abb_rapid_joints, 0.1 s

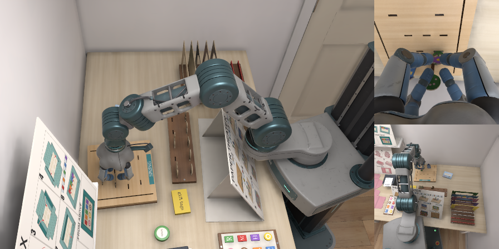R joints 16 -2 36 88 2 52 -45, 665 -160 902, 7 -3 -100, 86 50 4, 23, tips 0 -21 157, 21 0 157, 0 21 157, -21 0 157. Torso joints 589. Base. Camera 776 471 2017, -29 -52 -80, -91 40 7
MoveAbsJ [15.5,-1.8,35.9,87.9,1.6,52.1,-45.1], vmax, fine, tool0;
g_MoveTo 23.3;
Set_thumb [0.0,-21.3,157.2];
Set_index [20.8,0.0,157.2];
Set_middle [0.0,21.0,157.2];
Set_ring [-21.4,0.0,157.5];
Set_torso [588.5];
Set_base [0.0,0.0,0.0];

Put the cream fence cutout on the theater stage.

MoveAbsJ [15.7,-1.8,30.3,94.3,1.6,51.3,-44.7], vmax, fine, tool0;
g_MoveTo 23.5;
Set_thumb [0.0,-20.7,157.3];
Set_index [21.0,0.0,157.2];
Set_middle [0.0,21.2,157.1];
Set_ring [-21.6,0.0,157.5];
